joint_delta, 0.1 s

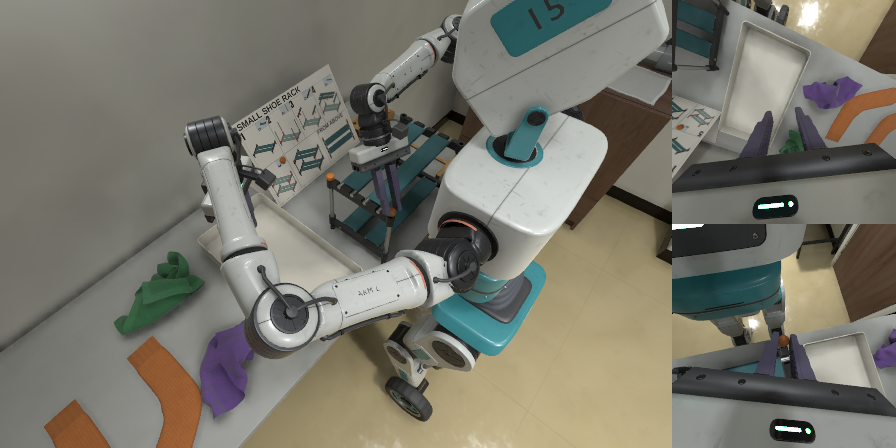R joints 110 4 -94 94 -42 77 105, 247 104 262, -47 18 -87, 35 94 0, 20. L joints 135 66 -115 95 -71 105 58, 421 396 318, 0 -1 -100, -50 87 -1, 42. Torso joints 371. Base. Camera -21 598 960, 39 -43 -81, -76 -65 -2

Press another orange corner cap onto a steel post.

R489499489507489487497480 B500500500
